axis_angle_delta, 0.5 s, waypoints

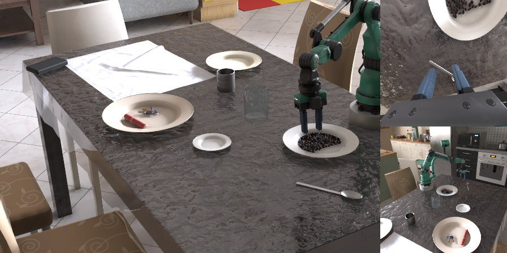R 353 177 144, -3 10 -99, -99 11 4, 31. Camera 1202 1375 884, -35 -82 -45, -91 41 -5

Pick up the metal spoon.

position: 2.7 6.7 -8.7; rotation: 0.08 -0.04 1.00 34.8
